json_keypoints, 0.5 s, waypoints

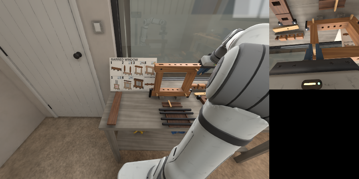R 484 -314 1041, 48 -6 -87, 11 99 0, 9. Base. Camera 9 141 1312, 78 -8 -62, -10 -100 0
{"arm": {"points": [426.8, -307.5, 1145.5, 482.8, -328.7, 1040.6, 486.1, -300.2, 1040.5]}, "base": [0.0, 0.0, 0.000]}

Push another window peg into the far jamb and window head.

{"arm": {"points": [440.0, -309.3, 1145.1, 496.7, -325.9, 1040.2, 498.9, -306.1, 1040.1]}}
